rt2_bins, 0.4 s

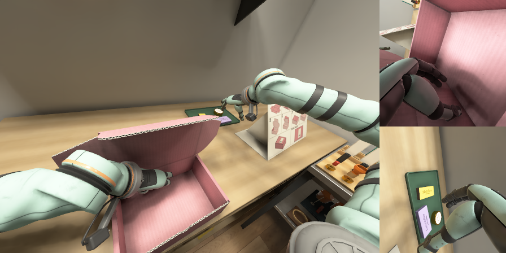R 508 -472 146, 12 -49 -86, 97 24 0, 78, tips 13 -6 104, 17 84 105, 3 85 105. L 413 -106 33, 38 -8 -92, 16 99 -2, 46, tips 12 -10 104, 18 -69 106, 3 -69 105. Base. Head -32 22. Camera 230 -50 389, 64 -49 -60, -51 -85 16

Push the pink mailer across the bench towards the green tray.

0 142 120 124 127 128 123 7 128 128 128 128 128 128 128 128 128 151 112 130 126 118 123 108 128 128 128 128 128 128 128 128 128 128 128 128 128 128
